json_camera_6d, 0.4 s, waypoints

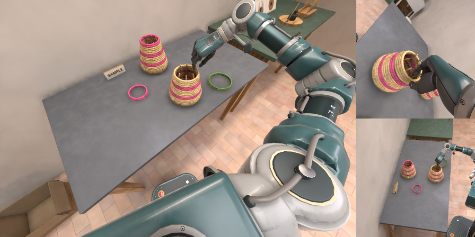R 91 -247 551, -23 28 93, -90 29 -31, 10, tips 15 30 125, 15 64 125, 7 44 71, -10 40 65, -22 40 58. Base. Camera 534, 0 -50 -86
{"arm": {"position": [0.091, -0.247, 0.551], "rotation": [0.361, 0.914, -0.184, -0.905, 0.295, -0.307], "gripper": 0.010, "thumb": [0.015, 0.030, 0.125], "index": [0.015, 0.064, 0.125], "middle": [0.007, 0.044, 0.071], "ring": [-0.010, 0.040, 0.065], "little": [-0.022, 0.040, 0.058]}, "base": [0.000, 0.000, 0.000]}

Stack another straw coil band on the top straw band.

{"arm": {"position": [0.091, -0.276, 0.521], "rotation": [0.271, 0.943, -0.195, -0.937, 0.211, -0.280], "gripper": 0.011, "thumb": [0.015, 0.028, 0.125], "index": [0.015, 0.066, 0.126], "middle": [0.007, 0.044, 0.073], "ring": [-0.010, 0.040, 0.065], "little": [-0.022, 0.039, 0.060]}, "base": [0.000, 0.000, 0.001]}
